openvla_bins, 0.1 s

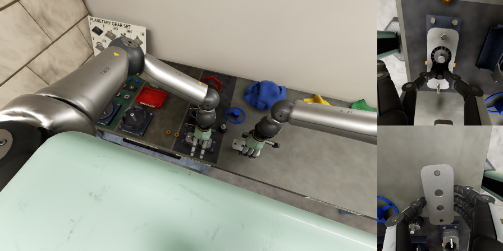R 292 108 736, 0 46 89, -31 85 -43, 53, tips 0 -37 145, 23 34 147, 0 34 147, -23 34 147. L 70 72 772, 2 46 89, 31 -84 44, 13, tips 0 17 145, 23 -103 129, 0 -14 147, -23 -101 131. Base. Head 19 62. Camera 1637, 0 -47 -88

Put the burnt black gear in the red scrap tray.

128 128 128 128 128 128 77 128 128 128 128 128 128 128 128 128 128 128 128 128 128 128 128 128 128 0 128 128 128 128 128 128 128 127 128 128 128 128 128 128 128 128 128
